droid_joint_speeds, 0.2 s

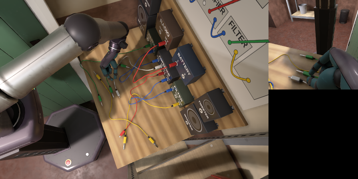R joints -14 81 22 64 147 -93 55, 456 96 78, 4 -64 -77, -100 -6 0, 0, tips 15 38 124, 17 56 125, 6 43 74, -10 41 66, -21 39 59. Torso joints 839. Base. Camera 404 -233 892, 15 27 -95, 92 -38 4

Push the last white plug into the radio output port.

[0.02, 0.03, -0.01, -0.05, 0.00, -0.02, -0.02, 1.00, 0.000, 0.000, 0.000, 0.000, 0.000, 0.000, 0.000, 0.000, 0.000, 0.000, 0.000, 0.000, 0.000, 0.000, 0.000, 0.000, 0.000, 0.000, 0.00]
